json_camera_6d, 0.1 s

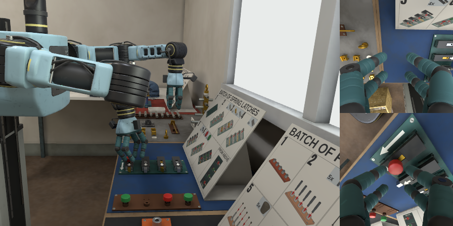R -125 147 918, 15 98 9, 60 -17 78, 29, tips 19 -23 131, 19 22 131, -19 22 131, -19 -22 131. L 16 -34 1117, -4 97 23, 10 23 -97, 30, tips 19 23 131, 19 -23 131, -19 -23 131, -19 23 131. Base. Camera 419, 4 -97 -24
{"right": {"position": [-0.125, 0.147, 0.918], "rotation": [-0.781, 0.065, 0.621, 0.605, -0.166, 0.779], "gripper": 0.029, "thumb": [0.019, -0.023, 0.131], "index": [0.019, 0.022, 0.131], "middle": [-0.019, 0.022, 0.131], "ring": [-0.019, -0.022, 0.131]}, "left": {"position": [0.016, -0.034, 1.117], "rotation": [0.994, 0.015, 0.110, 0.104, 0.232, -0.967], "gripper": 0.030, "thumb": [0.019, 0.023, 0.131], "index": [0.019, -0.023, 0.131], "middle": [-0.019, -0.023, 0.131], "ring": [-0.019, 0.023, 0.131]}, "base": [0.000, 0.000, 0.000]}

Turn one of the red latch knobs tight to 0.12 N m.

{"right": {"position": [-0.122, 0.150, 0.925], "rotation": [-0.950, 0.140, 0.279, 0.245, -0.221, 0.944], "gripper": 0.029, "thumb": [0.019, -0.023, 0.131], "index": [0.019, 0.021, 0.131], "middle": [-0.019, 0.021, 0.131], "ring": [-0.019, -0.022, 0.131]}, "left": {"position": [0.016, -0.034, 1.117], "rotation": [0.994, 0.015, 0.110, 0.104, 0.234, -0.967], "gripper": 0.030, "thumb": [0.019, 0.024, 0.131], "index": [0.019, -0.023, 0.131], "middle": [-0.019, -0.024, 0.131], "ring": [-0.019, 0.023, 0.131]}, "base": [0.000, 0.000, 0.000]}
